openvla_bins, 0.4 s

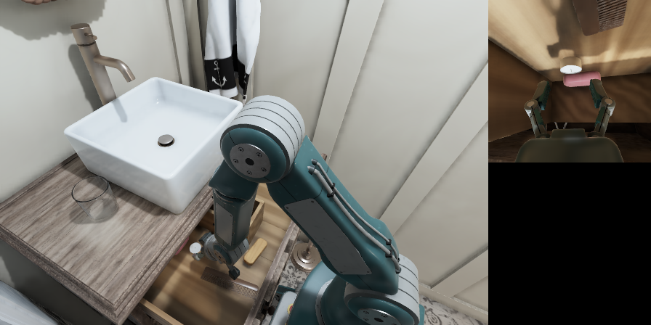R -127 265 791, -47 31 83, -62 55 -56, 52. Camera 803, 2 -71 -70

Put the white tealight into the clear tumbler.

118 133 141 128 128 127 189
